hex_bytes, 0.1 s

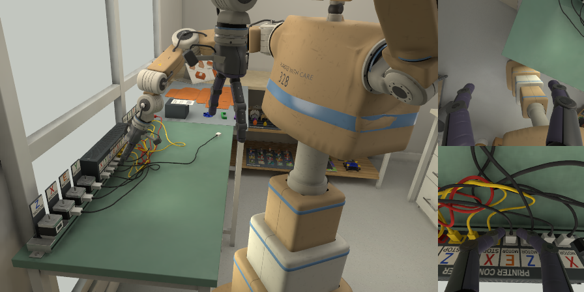R -308 531 1009, -44 90 3, -8 0 -100, 20, tips 0 -18 146, 0 18 146. L 25 220 602, 0 100 0, -37 0 93, 126, tips 0 75 146, 0 -74 147. Base. Camera 583, 2 42 91, 100 -5 0

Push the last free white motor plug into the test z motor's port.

7FF7FE7E9800800800DAF800800800800800800800800800800800800000800800800800800800800800800
